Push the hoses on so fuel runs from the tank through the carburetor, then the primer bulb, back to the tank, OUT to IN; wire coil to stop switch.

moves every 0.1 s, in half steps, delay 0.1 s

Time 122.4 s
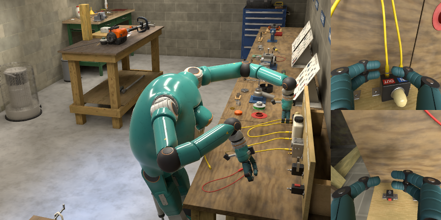C523 R581716572536591478533510594021t500480629i512518630m488518630e496679549 L657719717507597523530476592021t500519629i512481630m488481631e609658765

L511502496499500498500
hold
hold
hold
hold
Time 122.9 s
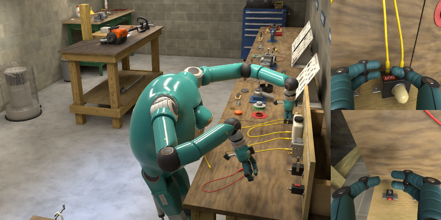C523 R581716572536591478533510594021t500480629i512518630m488518630e496679549 L659719717507597523530476592021t500519629i512481630m488481631e609659763

L501508502
L501514504
L502520508
L502522508
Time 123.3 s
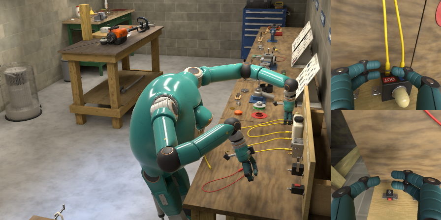C523 R581716572536591478533510594021t500480629i512518630m488518630e496679549 L659721717507597523530476592021t500519629i512481630m488481631e609659763

L501520508
L502514506
L501508504
hold
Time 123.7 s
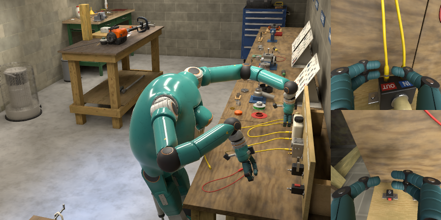C523 R581716572536591478533510594021t500480629i512518630m488518630e496679549 L660725719507597523530476592021t500519629i512481630m488481631e609661764

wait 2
Lt500494500i500505500m500505500
hold
Li500505500m500505500
Lt500497500i500505500m500505500
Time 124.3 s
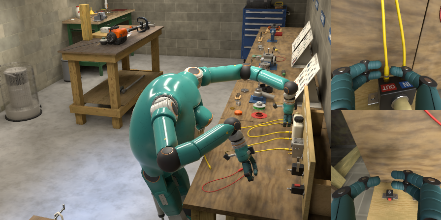C523 R581716572536591478533510594021t500480629i512518630m488518630e496679549 L660725719507597523530476592014t500515629i512485631m488484631e609661764

Lt500498500i500505500m500505500
Lt500502500i500505500m500505500
Lt500503500i500505500m500505500
Li500505500m500501500
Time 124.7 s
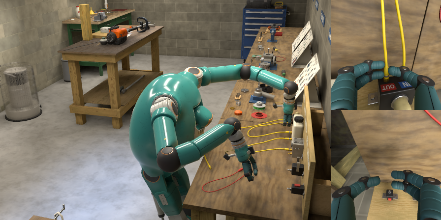C523 R581716572536591478533510594021t500480629i512518630m488518630e496679549 L660725719507597523530476592006t500513630i512490631m488490631e609661764

Lt500499500i500500499
Lt500493497i500503498m500505497
Lt500488493i500507495m500509494
Lt500490495i500506497m500508496
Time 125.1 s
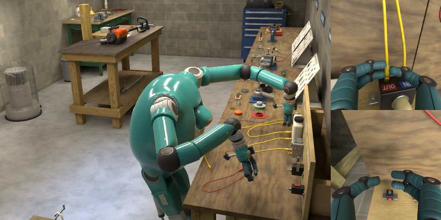C523 R581716572536591478533510594021t500480629i512518630m488518630e496679549 L660725719507597523530476592005t500514629i512493630m488491631e609661764

Li500507496m500508496
Lt500491495
Lt500490494i500507496m500509495
Li500508496m500510495
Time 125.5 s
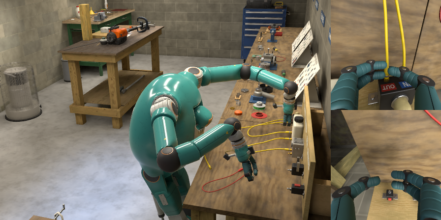C523 R581716572536591478533510594021t500480629i512518630m488518630e496679549 L660725719507597523530476592002t500512629i512494630m488492630e609661764

Lt500489494
Lt500488493i500509495m500511494
hold
Lt500487492i500510495m500512494
hold
L502500499t500486491i500511494m500513493
L506502498
L508502498
